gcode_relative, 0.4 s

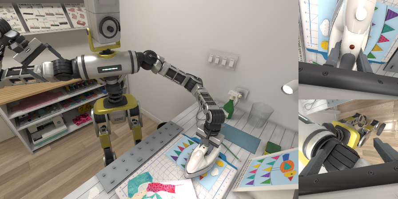R 128 -241 1264, -9 54 -83, 48 -71 -51, 110. L 464 388 887, -1 -1 -100, -90 -43 1, 34. Base. Camera 832 -7 1489, -81 24 -54, 29 96 -2

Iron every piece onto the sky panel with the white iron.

T2 G91 G1 X27.6 Y15.0 Z-19.0 A0.0 B0.0 C0.0 S23.5
